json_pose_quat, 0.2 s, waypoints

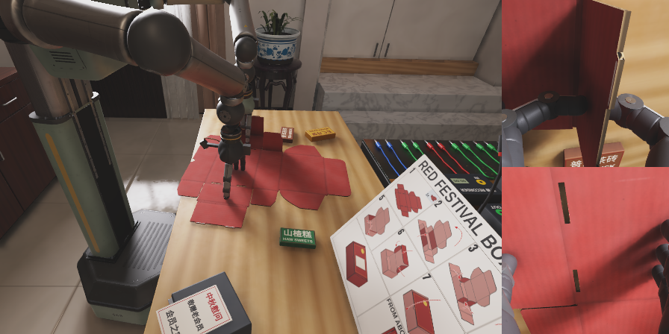R 467 -103 18, 0 1 -100, 1 100 1, 126, tips 0 -74 145, 23 72 147, 0 71 146, -23 71 147. L 460 200 48, 1 21 -98, 1 98 21, 1, tips 0 13 126, 23 -84 143, 0 -6 125, -23 -84 143. Base. Camera 619 -817 586, -10 81 -58, 99 15 3
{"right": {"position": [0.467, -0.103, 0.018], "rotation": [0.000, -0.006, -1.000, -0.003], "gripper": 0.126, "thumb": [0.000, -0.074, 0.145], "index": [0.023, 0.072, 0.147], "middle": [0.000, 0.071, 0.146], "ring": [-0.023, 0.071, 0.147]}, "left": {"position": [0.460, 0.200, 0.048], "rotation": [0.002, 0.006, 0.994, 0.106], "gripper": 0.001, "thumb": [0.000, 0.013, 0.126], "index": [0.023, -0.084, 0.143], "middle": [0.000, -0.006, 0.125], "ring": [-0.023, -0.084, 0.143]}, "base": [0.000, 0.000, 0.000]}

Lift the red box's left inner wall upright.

{"right": {"position": [0.466, -0.104, 0.000], "rotation": [0.001, -0.007, -1.000, -0.002], "gripper": 0.113, "thumb": [0.000, -0.055, 0.151], "index": [0.023, 0.066, 0.149], "middle": [0.000, 0.067, 0.148], "ring": [-0.023, 0.067, 0.148]}, "left": {"position": [0.461, 0.199, 0.047], "rotation": [0.003, 0.006, 0.995, 0.102], "gripper": 0.000, "thumb": [0.000, 0.004, 0.124], "index": [0.023, -0.079, 0.144], "middle": [0.000, 0.002, 0.123], "ring": [-0.023, -0.079, 0.144]}, "base": [0.000, 0.000, -0.001]}
